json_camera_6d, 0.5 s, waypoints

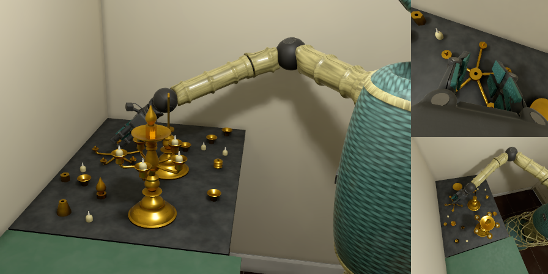R -308 6 1635, -73 58 36, 13 -40 91, 48. Camera 772, 3 -91 -42
{"arm": {"position": [-0.308, 0.006, 1.635], "rotation": [-0.668, -0.711, -0.220, 0.128, -0.401, 0.907], "gripper": 0.048}}

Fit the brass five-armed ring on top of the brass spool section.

{"arm": {"position": [-0.323, 0.043, 1.654], "rotation": [-0.668, -0.711, -0.220, 0.129, -0.401, 0.907], "gripper": 0.048}}
